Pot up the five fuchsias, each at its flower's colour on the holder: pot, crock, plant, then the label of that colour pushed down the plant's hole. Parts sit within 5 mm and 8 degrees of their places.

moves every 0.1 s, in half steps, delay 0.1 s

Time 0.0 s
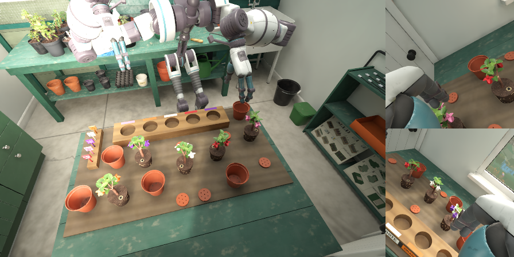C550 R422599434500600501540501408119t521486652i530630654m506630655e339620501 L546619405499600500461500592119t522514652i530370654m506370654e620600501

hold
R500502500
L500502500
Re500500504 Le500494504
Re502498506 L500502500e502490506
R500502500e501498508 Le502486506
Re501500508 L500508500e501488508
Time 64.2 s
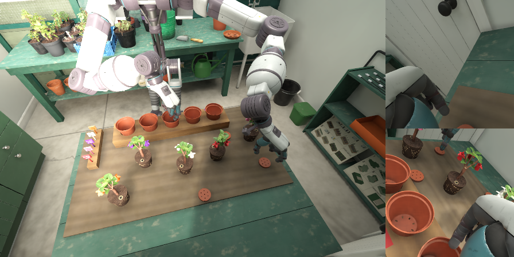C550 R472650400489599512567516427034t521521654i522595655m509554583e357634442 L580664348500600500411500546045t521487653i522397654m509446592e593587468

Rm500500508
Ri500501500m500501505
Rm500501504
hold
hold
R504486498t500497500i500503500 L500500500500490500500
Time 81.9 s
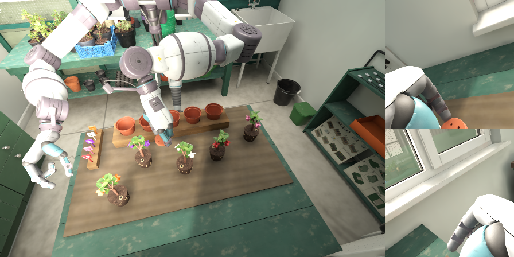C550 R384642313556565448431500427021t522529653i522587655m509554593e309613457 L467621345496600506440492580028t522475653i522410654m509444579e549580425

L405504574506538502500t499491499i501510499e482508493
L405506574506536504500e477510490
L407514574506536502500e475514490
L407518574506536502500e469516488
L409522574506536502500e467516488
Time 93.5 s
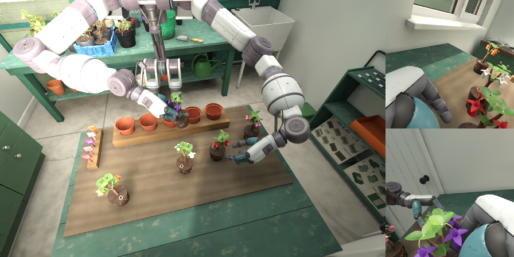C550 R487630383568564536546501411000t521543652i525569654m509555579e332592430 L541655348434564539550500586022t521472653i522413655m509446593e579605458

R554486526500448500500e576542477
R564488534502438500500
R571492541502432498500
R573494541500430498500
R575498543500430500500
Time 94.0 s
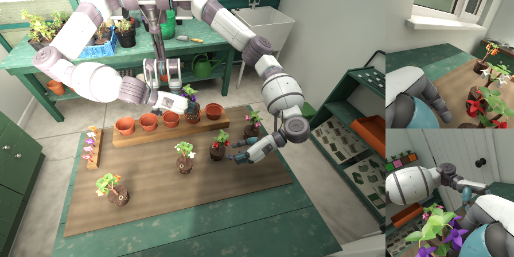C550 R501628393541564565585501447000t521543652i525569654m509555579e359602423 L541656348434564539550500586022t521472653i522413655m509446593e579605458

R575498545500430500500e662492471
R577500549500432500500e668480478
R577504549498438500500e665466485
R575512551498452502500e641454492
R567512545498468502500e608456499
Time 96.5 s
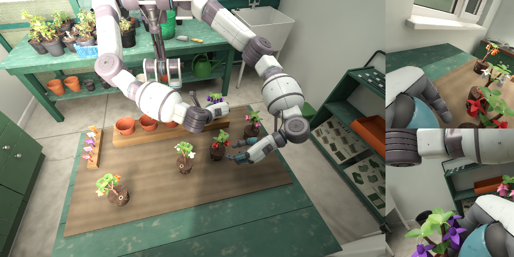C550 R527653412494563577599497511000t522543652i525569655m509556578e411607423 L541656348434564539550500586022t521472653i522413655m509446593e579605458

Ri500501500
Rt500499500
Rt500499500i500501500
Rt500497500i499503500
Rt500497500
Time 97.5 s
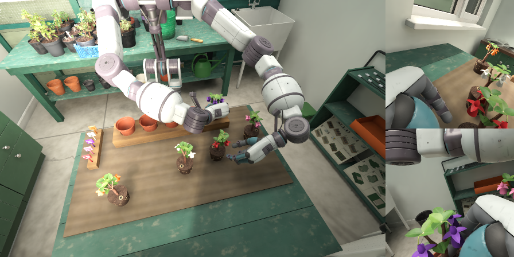C550 R527653411493564577599497511007t522539653i524577655m509555584e411607423 L541656348434564539550500586022t521472653i522413655m509446593e579605458

Ri499501500
Rm500500503
Rm500500503
hold
Rt500498500i500502500m500500502
R498500500500506500500m500499502
R496500500500514500500
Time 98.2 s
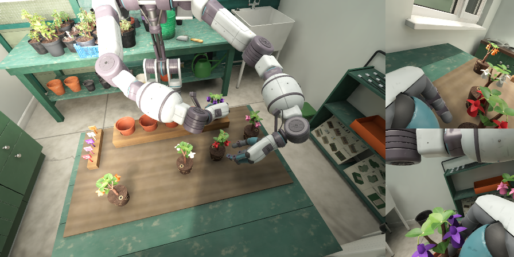C550 R527653412494564577599497511010t522537653i523579655m509555591e410607423 L541656348434564539550500586022t521472653i522413655m509446593e579605458

R494498500500526502500
R492496499500536502500e412508492
R490496499500542502500e400506493
R490498499500542502500e406504498
R494498502500534502500e430502499
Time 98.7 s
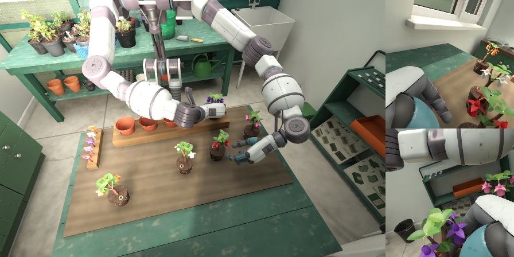C550 R526653411514564576599499483011t522536653i523580655m509554593e389609422 L541656348434564539550500586022t521472653i522413655m509446593e579605458

R498498502500522500500
R500500500
R500502500502504500500
hold
R500500500500500500500
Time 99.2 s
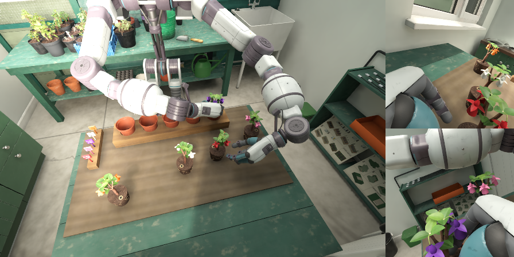C550 R526653412523564573595500470011t522536653i523580655m509554593e384609422 L541656348434564539550500586022t521472653i522413655m509446593e579605458

Ri500499500
Rt499503500i500496500
hold
Ri500496500
Rt500503500i500496500
Ri500496500
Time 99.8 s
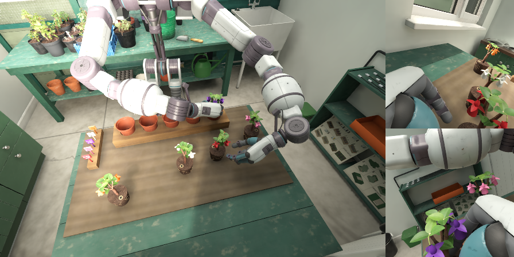C550 R526653412523564573595500470006t521539653i524576655m509554593e384609422 L541656348434564539550500586022t521472653i522413655m509446593e579605458

Rt500503500i500496500
Ri500496500
Rt500503500i501495500
Rt500503501i500499500
Rt500499500i500499499
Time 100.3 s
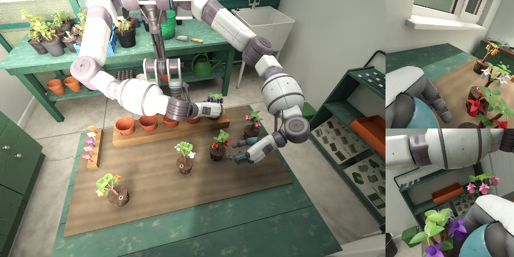C550 R526653412523564573595500470000t521542653i524571655m509554593e384609422 L541656348434564539550500586022t521472653i522413655m509446593e579605458

Rt501503499i501495498m500500499
Rt501506498i502491498m500499496
Rt501508497i502491497
Rm500500496
Rt501509498i501491497m500500496
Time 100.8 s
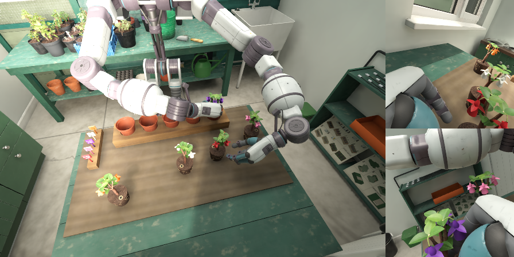C550 R526653412523564573595500470000t522543653i525569655m509554589e384609422 L541656348434564539550500586022t521472653i522413655m509446593e579605458

Rm500500496
Ri501492498m500500496
hold
R500498500i501491497m500500496
R500490500500496500500
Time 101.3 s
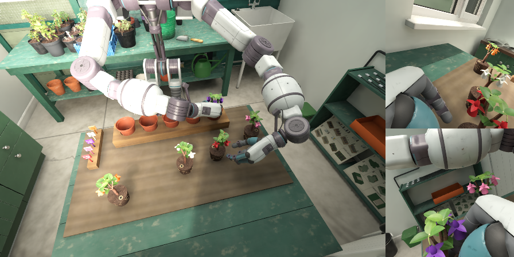C550 R526653412523564573595500470000t522543653i525569655m509554584e384609422 L541656348434564539550500586022t521472653i522413655m509446593e579605458

R502482500500490500500m500500497
R504476498500478500500m500501498
R508478499500464500500
R510486499500456500500e593476494
R510492501500456500500m500501499e598472499
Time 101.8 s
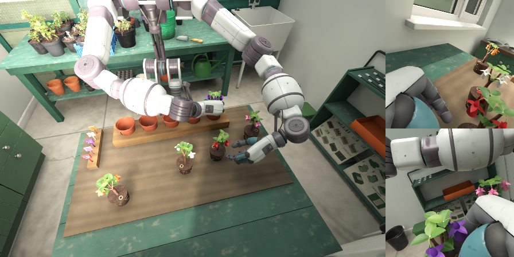C550 R526648411509564576599499488000t521543653i524569655m509555580e397606421 L541655348434564539550500586022t521472653i522413655m509446593e579605458

R506496500500466502500
R504496500500478502500
R500500500500488500500 L498500502
hold
hold
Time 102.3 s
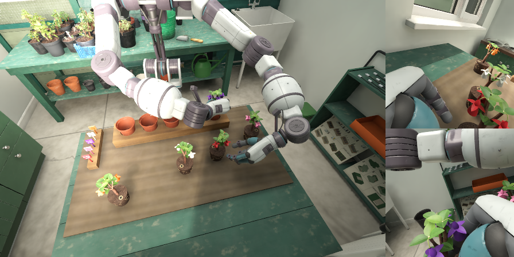C550 R527648412492564577599500510000t521543653i524569655m509556579e409603421 L541656349434564539550500586022t521472653i522413655m509446593e579605458

R500498500
hold
hold
R502506500500502502500
R502512500500506502500
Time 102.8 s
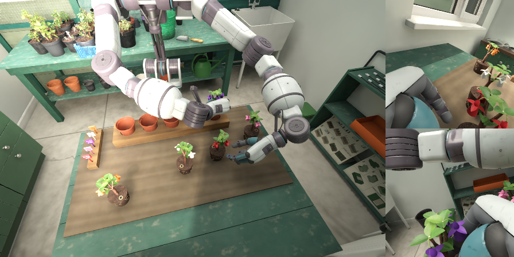C550 R527648411492564576599500511000t521543653i524569655m509556579e409603421 L541656349434564539550500586022t521472653i522413655m509446593e579605458

R502516500500506502500
R500518500500504502500
R500516500
R500516500t501506498i501494498
Rt500502499i500498499
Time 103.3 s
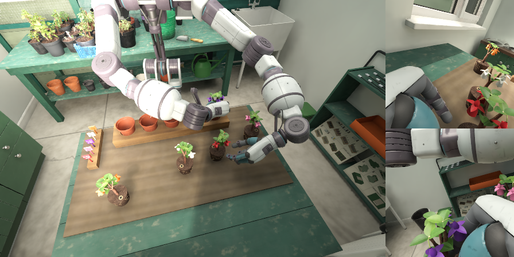C550 R527652411494564577600501507000t521543653i524569655m509556579e409605422 L541656349434564539550500586022t521472653i522413655m509446593e579605458

Rt500499500i500501500
hold
R500500500t500499500i500501500
Ri500501500
Rt501497500i500503500
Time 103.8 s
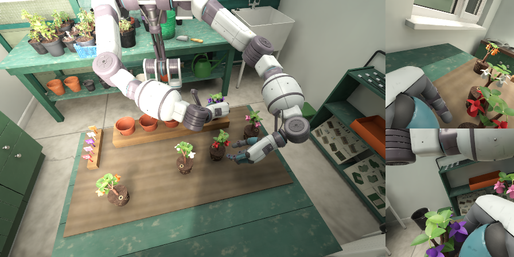C550 R527653412494564577600501507002t521541653i524571655m509556579e409605422 L541656349434564539550500586022t521472653i522413655m509446593e579605458

Rt501495500i499507500m500499503
Rm500498505
Rt500498500m500499509
Rt500501500m500500508
Rt500501500
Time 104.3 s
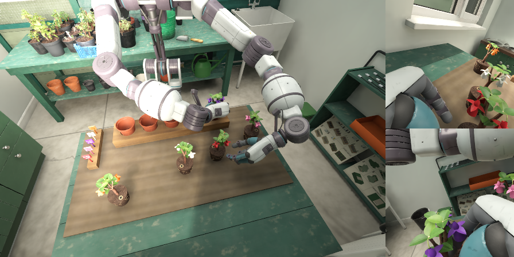C550 R527653411494564577600501507009t521537653i523578655m509554586e409605422 L541656349434564539550500586022t521472653i522413655m509446593e579605458

hold
Rm500500503
hold
R500500498t500498500i500502500
R501496484t500495500i499506500m500500502
R502490466t500494500
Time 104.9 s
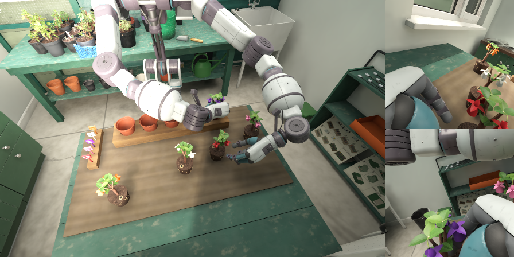C550 R527652410494564577600501507011t521536653i523580655m509554592e410605422 L541656349434564539550500586022t521472653i522413655m509446593e579605458

R502482446
R497476430e550462497
R478466410e550450495
R457454399i500501500e548444495
R439448398500502500500t500497500i500503499e544442497
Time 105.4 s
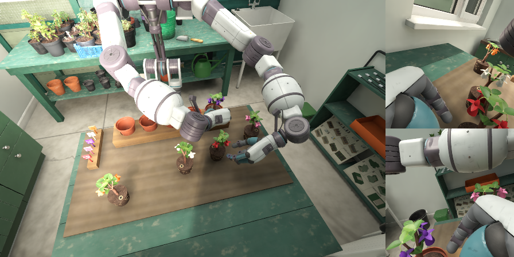C550 R523645390494564577600501507017t521532653i523584655m509554593e422595421 L542656349434564539550500586022t521472653i522413655m509446593e579605458

R431444403500506500500
R424446409500520502500i500503500
R424450413500532502500
R416450412500544500500
R414446412498552498500e328496472
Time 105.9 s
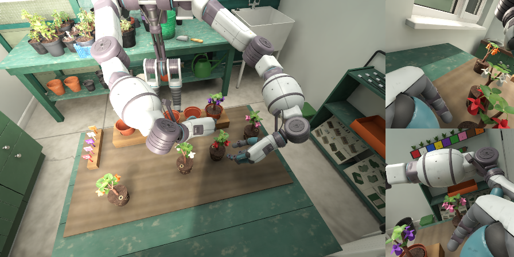C550 R505631366510564576599502486022t521529653i523588655m509554593e408588416 L542656349434564539550500586022t521472653i522413655m509446593e579605458

R406454411498558498500e327496484
R406466409500560500500e342496497
R408494409500560498500e359508508
R412528414500560498500
R423566429500560498500
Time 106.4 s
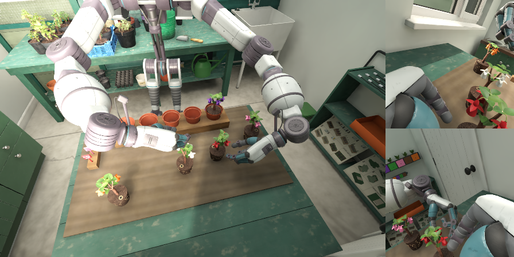C550 R483627342547564561579501438022t521529653i523588655m509554593e371588416 L541656349434564539550500586022t521472653i522413655m509446593e579605458

R441596448498560498500
R462616471498554500500e421552535
R479614487498542500500e446544530
R492590495498528500500e475536520
R498570502500514500500e493534514
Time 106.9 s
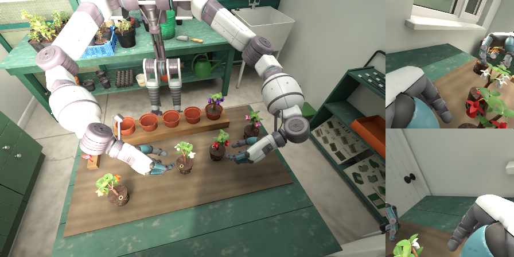C550 R474652333567564537548500412022t521529653i523588655m509554593e354600423 L541655349434564539550500586022t521472653i522413655m509446593e579605458

R502538502e502520506
R500516500
hold
hold
hold
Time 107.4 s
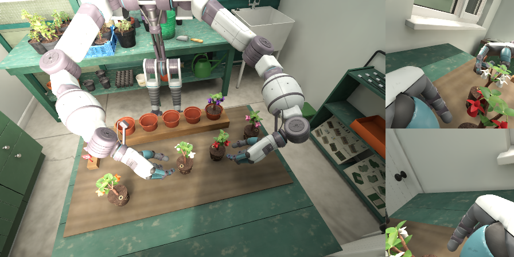C550 R474657333568564535546500411022t521529653i523588655m509554593e354603424 L541655349434564539550500586022t521472653i522413655m509446593e579605458

hold
R510504505
R521506509
R537512517
R547514521t500502500i500498500
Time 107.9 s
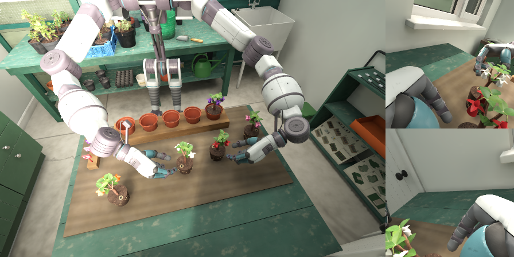C550 R478658335568564535546500411022t521529653i523588655m509554593e356603424 L541656349434564539550500586022t521472653i522413655m509446593e579605458

R552516526t500505500i500495500
R547514523e518498495
R537510519t500504500i500495500
R523506512t500503500i500496500
R510506507t500501500m500500499
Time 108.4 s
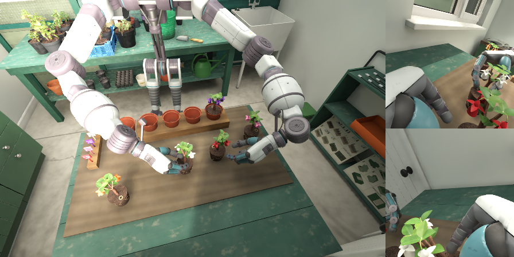C550 R489661340568564535546500411013t522534653i523581655m509554593e360604423 L541655349434564539550500586022t521472653i522413655m509446593e579605458

Rt500505499i501494499m500500497
Rt500501500i500499500m499500500
Rt500501500i500498500
Rt500498501i500501501
Rt500502500i501496500
Rt500504500i501495500
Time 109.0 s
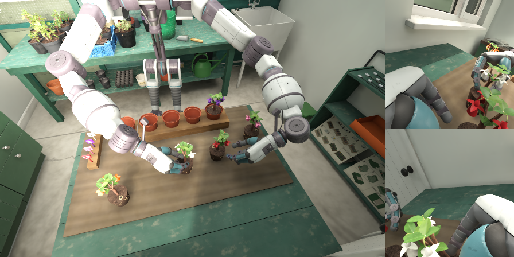C550 R489661341568564535546500411010t521536653i523578655m508554593e360604423 L541656349434564539550500586022t521472653i522413655m509446593e579605458

Rt500505500i501494500
Rt500504500i500495500
Rt500504500i500495500
Rt500504500i501494500
Ri500497500
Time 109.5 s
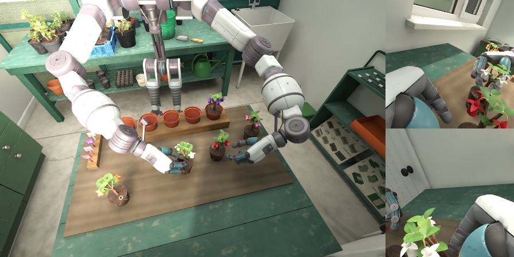C550 R489661341568564535546500411001t522542653i524571655m508554593e360604423 L541656349434564539550500586022t521472653i522413655m509446593e579605458

Rt500502499i501496498m501500499
Rt500506498i501494497m501500497
Rt501509497i502491496m500499496
Rm500500496
Rm500500496
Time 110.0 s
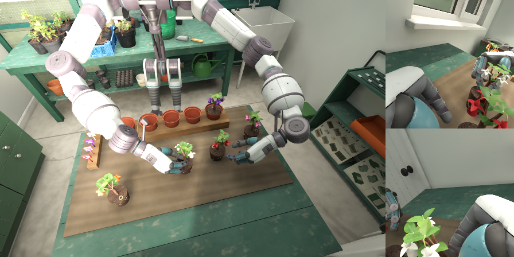C550 R489662341568564535546500411000t522543653i525569655m509554590e360604423 L541656349434564539550500586022t521472653i522413655m509446593e579605458

Rm500500496
Rm500500496
hold
Rm500500496e502518506
Re503538514
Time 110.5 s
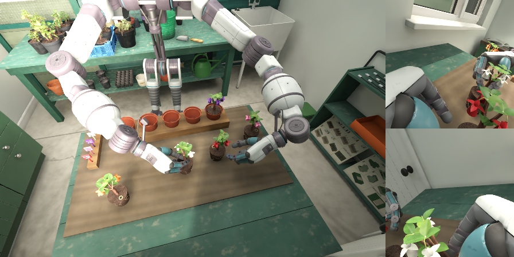C550 R489661341568564535546500411000t522543653i525569654m509554584e360605423 L541656349434564539550500586022t521472653i522413655m509446593e579605458

Rm500500496e507548519
Re511550521
Rm500501498e514550523
Re516552523
R500502500e518550523
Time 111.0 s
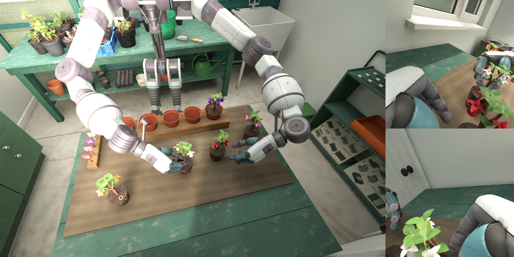C550 R489661341568564535546500411000t522543653i525569654m509555580e363618429 L541656349434564539550500586022t521472653i522413655m509446593e579605458

Re522550526
Re526550526
Re530550526
Re534548526
R500500500e534542524
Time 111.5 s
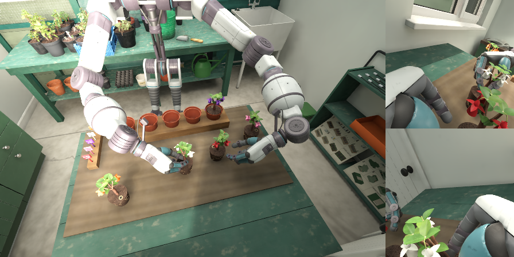C550 R489661340568564535546500411000t522543653i525569654m509555579e371630435 L541656349434564539550500586022t521472653i522413655m509446593e579605458

R500490502e517524515
R497476508500504500500e493506508
R490456523500512500500e457506515
R485448547500522500500e439526536
R481456567500536500500e432546555
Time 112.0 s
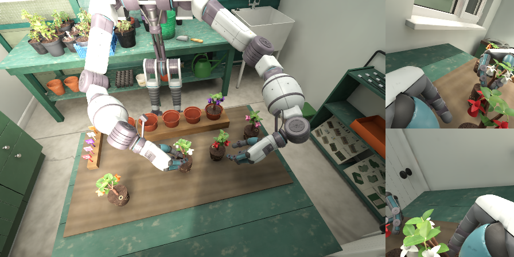C550 R488655343570564531541500409000t521543653i525569654m509555579e366636441 L542655348434564539550500586022t521472653i522413655m509446593e579605458

R481454569500544500500e441554564
R483452571500548500500
R485462577500552500500
R483462577500554500500t503508498m500501499e507566575
R482458585500560500500e529566574
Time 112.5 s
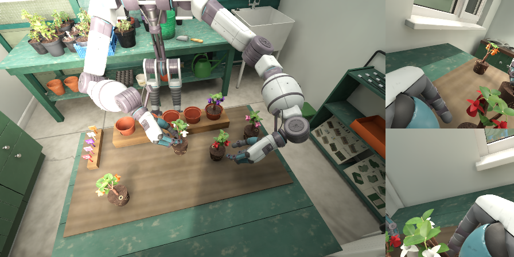C550 R483644361576565499499500400000t521543653i525569654m509555579e358652459 L541656349434564539550500586022t521472653i522413655m509446593e579605458

R479454595500566500500e559568576
R479458605502570500500e574560563
R481456603502572500500e574536533
R483462599500570502500e585524522
R483470595502566502500e601524525
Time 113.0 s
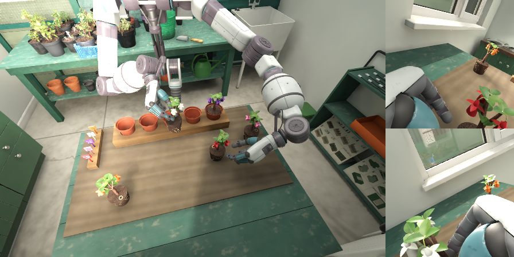C550 R476632384563563455442500418000t523543653i525569654m509556578e374665473 L541655349434564539550500586022t521472653i522413655m509446593e579605458

R486488589502554502500e597530545
R489504577502538502500
R492520552504522504500
R496530524
R500536506502502502500
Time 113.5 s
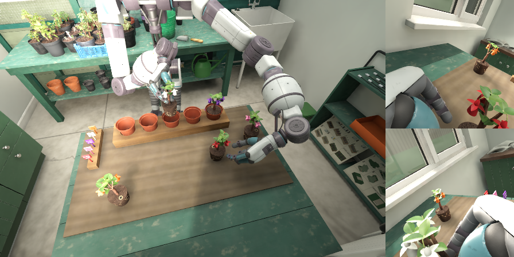C550 R471630402543563436417500444000t523543653i525569654m509556578e388670484 L542655349434564539550500586022t521472653i522413655m509446593e579605458

R502538500
R502540500e485506515
R502544500e481506515
R500540500e483506517
R500532500e487504515
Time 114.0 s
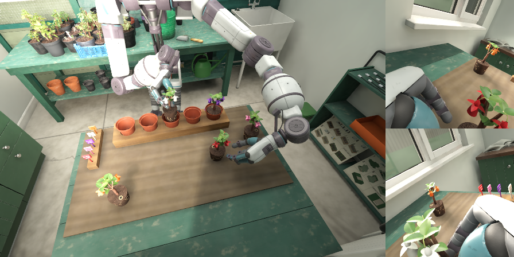C550 R471641402543564436417500445000t523543653i525569654m509556578e383673489 L541656349434564539550500586022t521472653i522413655m509446593e579605458

R500520500
R500510500
hold
hold
R498510500502500502500
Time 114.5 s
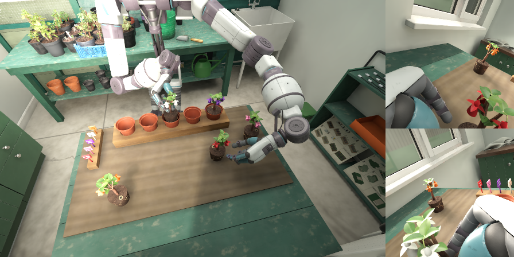C550 R471645402543564436417500444000t523543653i525569654m509556578e382673490 L541656349434564539550500586022t521472653i522413655m509446593e579605458

R496520498
R496528498500502502500
R498530498
R500526500500500502500e488502505
R500518500t501506498i500494498e490500501
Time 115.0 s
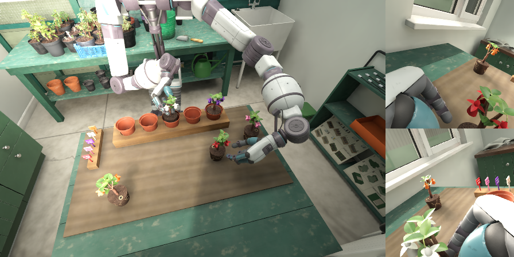C550 R471651402541565436416499445000t523543653i525569654m509556578e380674492 L541656349434564539550500586022t521472653i522413655m509446593e579605458

R500510500t500502500i500498500e494500500
Rt500499500i500501500
hold
Rt500499500
Ri500501500
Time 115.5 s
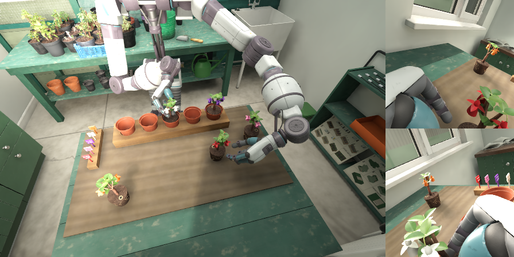C550 R471653402541565436417499445002t522542653i525571655m509556578e379674492 L541656349434564539550500586022t521472653i522413655m509446593e579605458

Rt501497500i500503500
Rt501496500i500505500
Ri500504500m500500501
Rt499499500i499504500m500500502
Ri499503500m500500507
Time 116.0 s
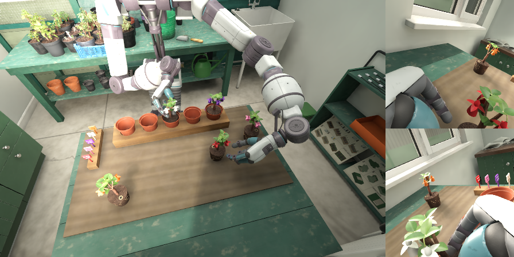C550 R471653402541565436417499445008t523538653i525575655m509556579e379674492 L541656349434564539550500586022t521472653i522413655m509446593e579605458

Rm500501508
Rm500498510
Ri499501500m500499507
Rm500499505
Rt499498500i499502500
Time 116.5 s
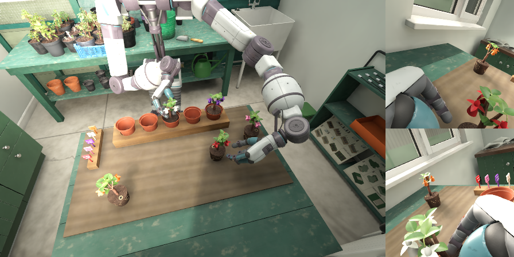C550 R471653402541565436417499445008t522538653i524578655m509555590e379674492 L541656349434564539550500586022t521472653i522413655m509446593e579605458

R500500500500492500500m500500502
R498498498500480500500
R494498496500464498500e420486491
R491500491500448498500
R489500489500436498500e361458474
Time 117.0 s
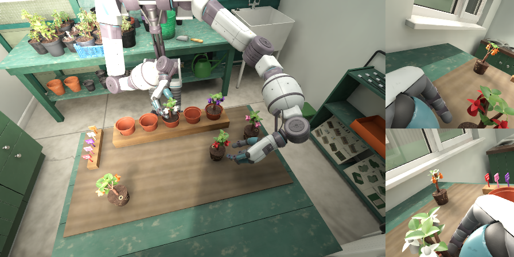C550 R471653402552565445428499431011t521536653i523580655m509555593e365671490 L542656349434564539550500586022t521472653i522413655m509446593e579605458

R491500489500432498500e352442466
R493498491500432498500e361430456
R493498491500438498500e377426455
R494498494500454496500e410438464
R496496494500470496500
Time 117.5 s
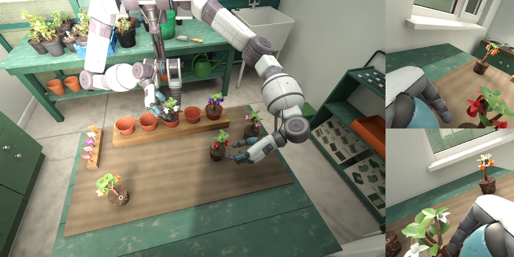C550 R470653401573565478472499404011t521536653i523580655m509555593e339658482 L541656349434564539550500586022t521472653i522413655m509446593e579605458

hold
hold
R500500500500498500500
hold
hold
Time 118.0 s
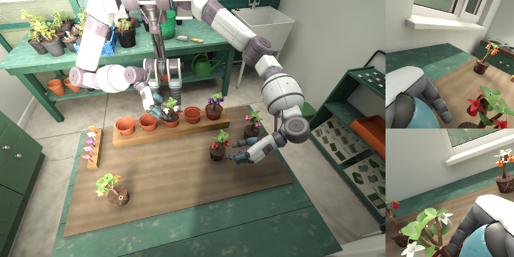C550 R470653401576564488485499401011t521536653i523580655m509555593e331652479 L541656349434564539550500586022t521472653i522413655m509446593e579605458

Rt500502500i500499500
Rt500505500i500496500
hold
Rt500504500i500496500
Rt500504500i500495500
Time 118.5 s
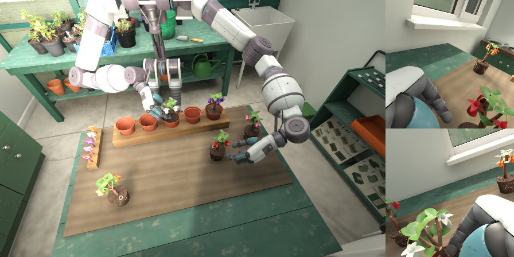C550 R470653401576564488485500401005t521541653i524576655m509555593e331652479 L541656349434564539550500586022t521472653i522413655m509446593e579605458

Rt500504500
Rt500504500i501495500
Rt500499500i501495500
Rt500501500i500499500
Rt500505498i500496498m500500499
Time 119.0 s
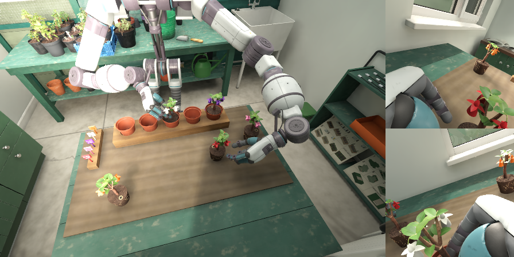C550 R470653401576564488485499401000t521542653i524571655m509555593e331652479 L541656349434564539550500586022t521472653i522413655m509446593e579605458

Rt501510497i501494497m500499496
Rt501510497i501492497
Rm500500496
Rm500500496
Rm500500496
